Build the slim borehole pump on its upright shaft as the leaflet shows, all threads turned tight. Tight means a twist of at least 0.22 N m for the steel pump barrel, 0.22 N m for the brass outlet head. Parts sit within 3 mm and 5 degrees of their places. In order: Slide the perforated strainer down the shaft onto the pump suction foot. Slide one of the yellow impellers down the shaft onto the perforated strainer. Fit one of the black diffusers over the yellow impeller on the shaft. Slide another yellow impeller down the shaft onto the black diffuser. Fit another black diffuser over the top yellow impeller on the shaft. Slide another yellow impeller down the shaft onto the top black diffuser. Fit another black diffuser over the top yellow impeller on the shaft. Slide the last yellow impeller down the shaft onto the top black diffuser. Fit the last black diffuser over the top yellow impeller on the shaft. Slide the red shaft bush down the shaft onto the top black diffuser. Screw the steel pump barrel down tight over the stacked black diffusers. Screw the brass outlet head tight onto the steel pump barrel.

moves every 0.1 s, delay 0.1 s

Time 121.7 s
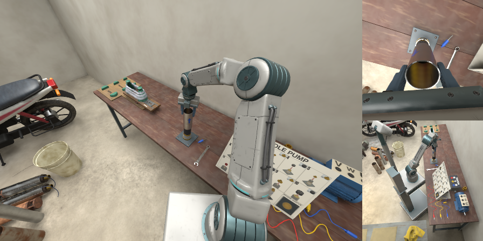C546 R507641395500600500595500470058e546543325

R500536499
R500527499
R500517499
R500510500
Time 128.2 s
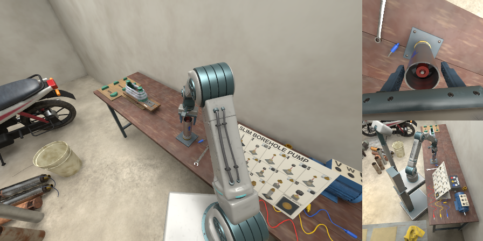C546 R507658395500600500401500513073e517545326

R500500500499441500500
R500500500499441500500
R501500500500442500500
R500500500500442500500
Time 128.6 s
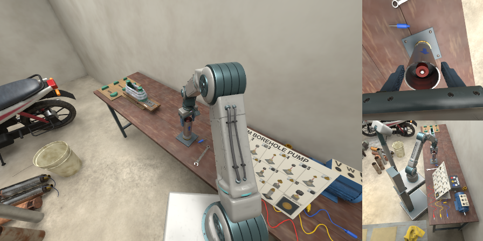C546 R507658395500600500424500435073e524545327

R500500499500441500500
R500500500500441500500
R501500500500442501500
R500500500499442500500
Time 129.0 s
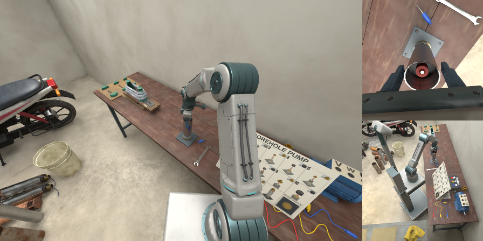C546 R507658395500600500497500400073e531546329

R500500500499442500500
R499500500500441500500
R500500500500441501500
R500500499500445501500
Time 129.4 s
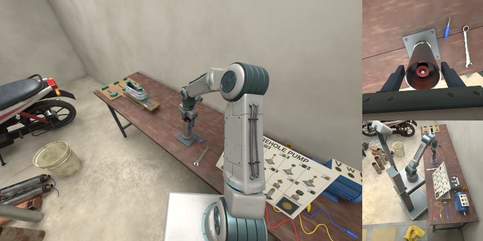C546 R507657395500600500572500431073e539548331

R501501500500465500500
R500500500500486500500
hold
hold
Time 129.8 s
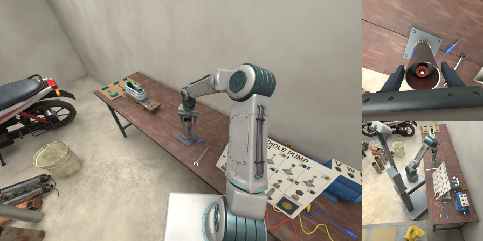C546 R507658395500600500597500477073e544549332

hold
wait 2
R500501500
hold
hold
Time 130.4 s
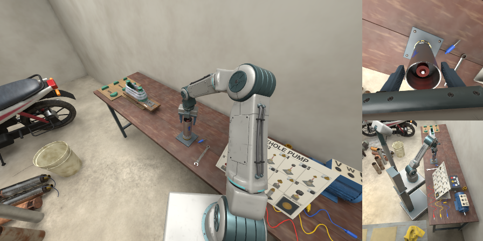C546 R507658395500600500597500476073e544549332

hold
R500500500500500500460
R500500500500500500460
R500500500500500500460
R499499500500500500490
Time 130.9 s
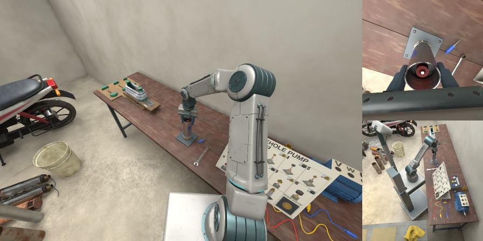C546 R507658395500600500597500476057e544550332

R499499500500513500490
R499499500500535500490
R499499500500552500500
R499499500500558500500
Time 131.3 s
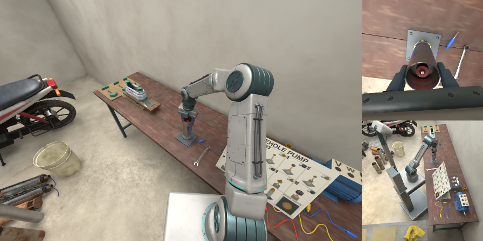C546 R507658395500600500585500447058e542549332

R499499500500559499500e476493494
R499499500500559499500
R499499500500558499500
R499499500500558499500
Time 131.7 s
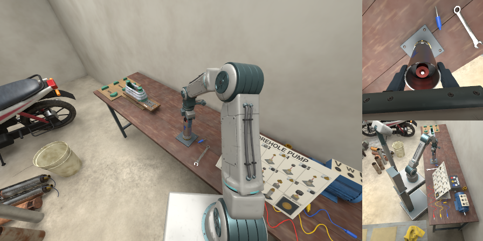C546 R507658395499600500518500402058e534546330

R499499500500559499500
R499499500500559499500
R499499500500559499500
R499499500500559500500
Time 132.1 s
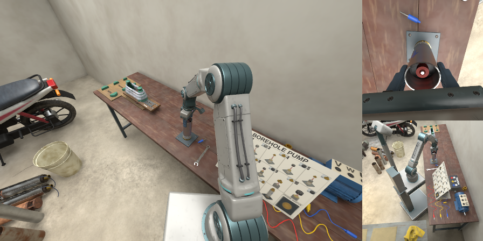C546 R507658395500600500439500421058e527545328

R499499500500559500500
R499498500500559500500
R499498500500559500500
R499498500500558500500
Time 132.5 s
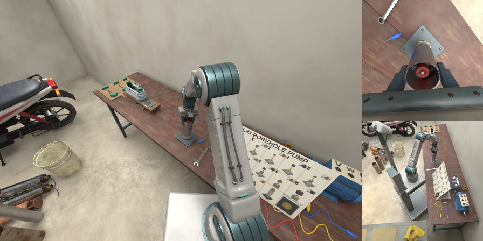C546 R507658395500600500400500493058e519545326

R499498500500558500500
R499498500500559500500
R499498500500559500500
R499498500500559500500
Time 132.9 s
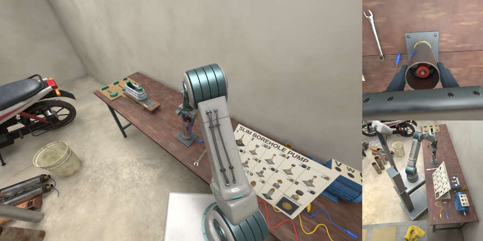C546 R507658395500600500428500569058e512546325

R499498500500559500500
R499498500500558500500e477507495
R499498500500558500500
R499498500500559500500
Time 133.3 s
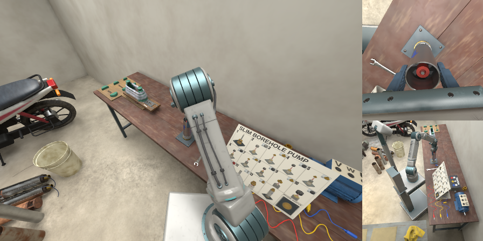C546 R507658395500600500502500600058e504548323

R499498500500559500500
R499497500499559499500
R499497500499559499500
R499497500500559500500
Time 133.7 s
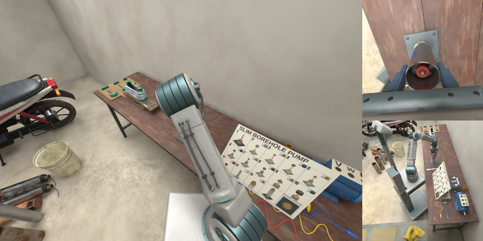C546 R507658395500600500576500565058e495552322

R499497500500558500500
R499497500500558500500
R499497500500546500500e479515497
R499497500500524500500
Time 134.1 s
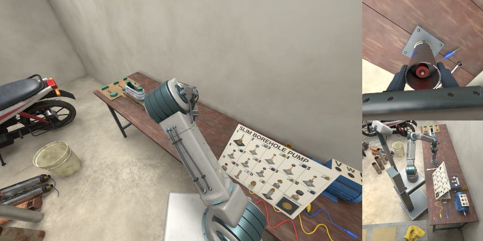C546 R507658395500600500598500482058e485558320

R499497500500507500500
hold
hold
R499497500500499500515
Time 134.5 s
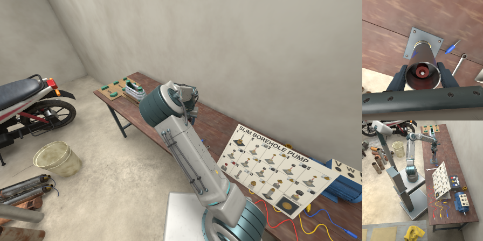C546 R507658395500600500597500476058e484559320

hold
hold
hold
R501500500500488500500
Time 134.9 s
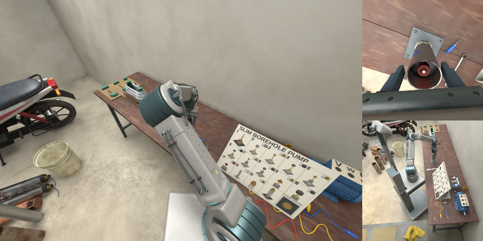C546 R507658395500600500597500476073e484559320

R501500500500466500500
R501500500500450500500
R501500500500444500500
R500500500500443500500
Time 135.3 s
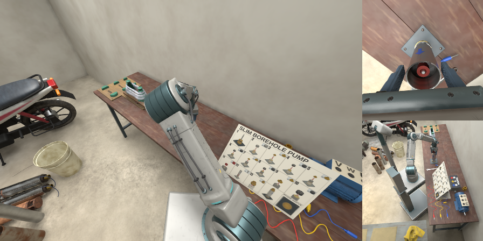C546 R507658395500600500597500526073e488556321

R500500499500443500500
R500500500500443500500
R500500500500443500500
R500500500500443500500
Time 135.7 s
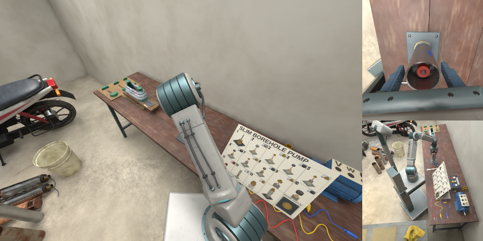C546 R507658395500600500547500588073e496551322

R501499500500443500500
R501499500499443500500e516494504
R500500500499443500500
R500500500500443500500
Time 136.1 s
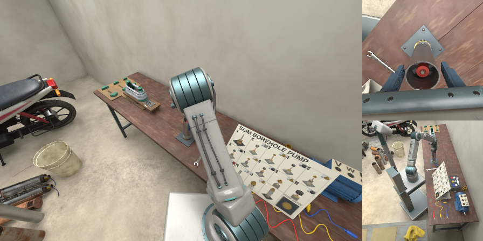C546 R507658395500600500468500595073e503548323

R500500500500443501500
R500500499500443501500
R500500500500443500500
R500500500500443500500
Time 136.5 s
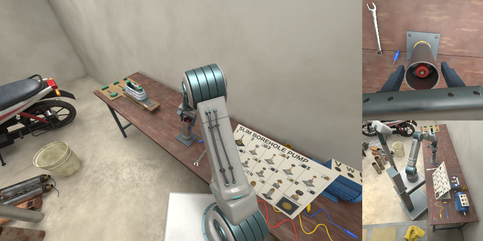C546 R507658395500600500409500541073e511546325

R500500500499443500500
R501500500500443500500
R500500500500443500500
R500499499500443500500
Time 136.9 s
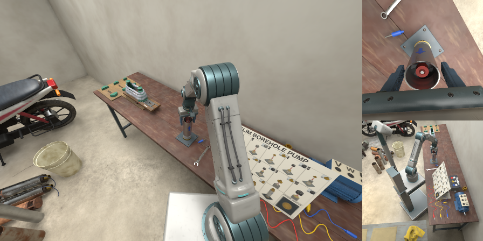C546 R507658395500600500408500462073e519545326

R500500500500443500500
R500500500500443500500
R500500500500443500500e514502503
R500500500499444500500
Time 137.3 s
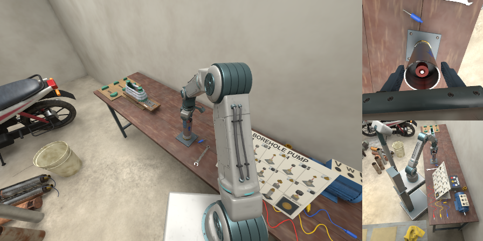C546 R507658395500600500465500406073e526545328

R500500500499443500500
R501500500500443500500
R501500499500443501500
R500500499500443501500
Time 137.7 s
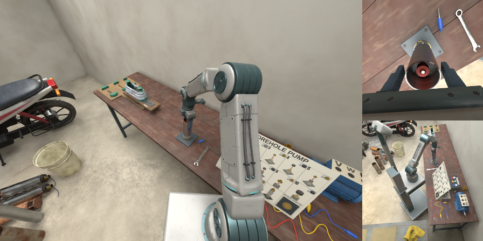C546 R507658395500600500544500410073e533546329

R500500500500443500500
R500500500500443500500
R500500500500443500500
R500500500500456500500
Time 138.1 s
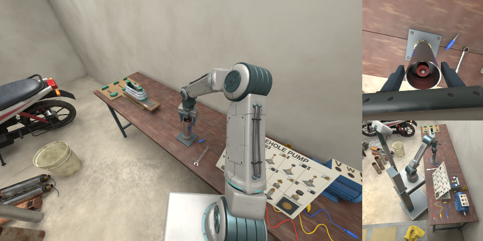C546 R507658395500600500595500470073e541548331

R500500500500477500500
hold
hold
hold
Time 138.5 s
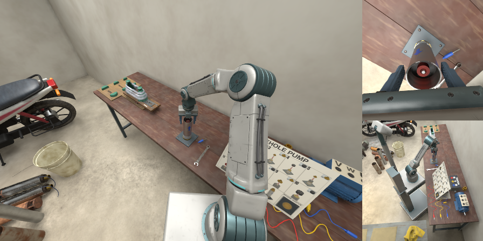C546 R507658395500600500600500500073e545550332

R500500500500501500460
R500500500500500500460
R500500500500500500460
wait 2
R499500500500500501460
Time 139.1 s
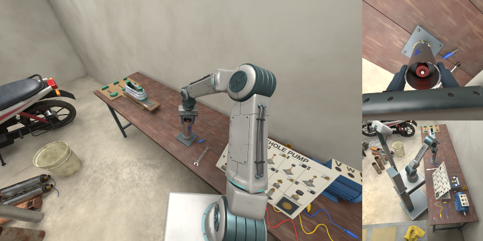C546 R507658395500600500600500500058e545550332

R499500500500500500490
R499500500500500500490
R499500500500512500490
R499500500500533500500
R499500500500549500500
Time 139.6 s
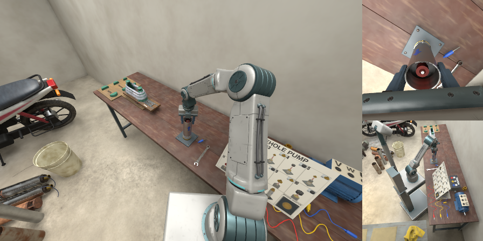C546 R507658395500600500599500488059e544549332

R499500500500555500500
R499500500500556500500
R499499500500557499500
R499499500500557499500
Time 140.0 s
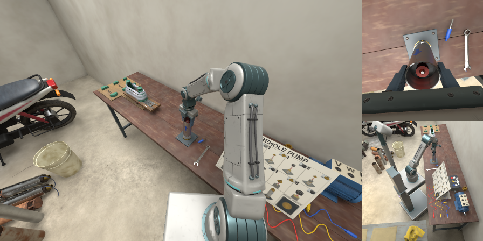C546 R507658395499600500563500422059e538547331

R499499500500556499500
R499499500500556500500
R499499500500556500500e478497495
R499499500500556500500
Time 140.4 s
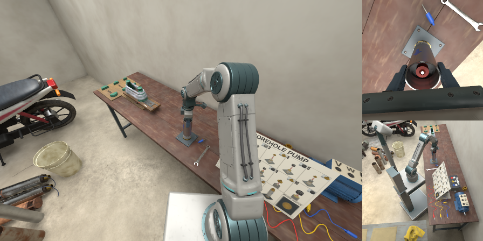C546 R507658395500600500488500401059e530546329

R499499500500556500500
R499499500500556500500
R499499500500556500500
R499499500500556500500
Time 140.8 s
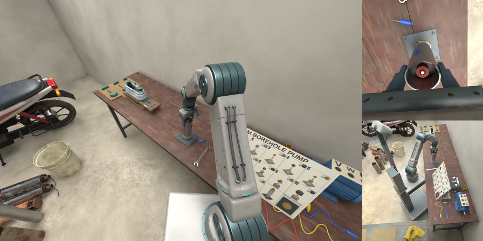C546 R507658395500600500421500439059e522545327

R499499500500556500500
R499499500500556500500
R499499500500556500500
R499498500500556500500
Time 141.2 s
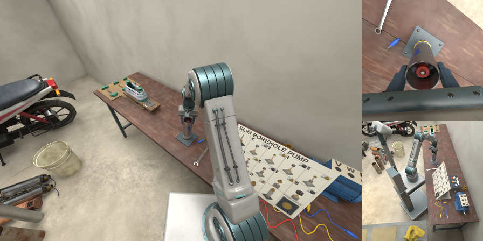C546 R507658395500600500401500515059e515546326

R499498500500556500500
R499498500500556500500
R499498500500556500500
R499498500500556500500
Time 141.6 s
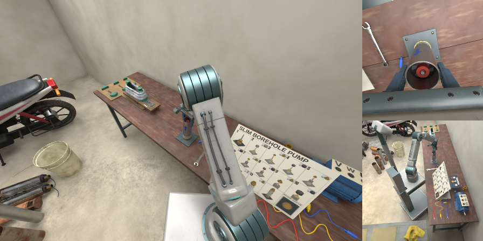C546 R507658395500600500442500581059e508547324

R499498500500556500500
R499498500500556500500e478508496
R499498500500556500500
R499498500500556500500
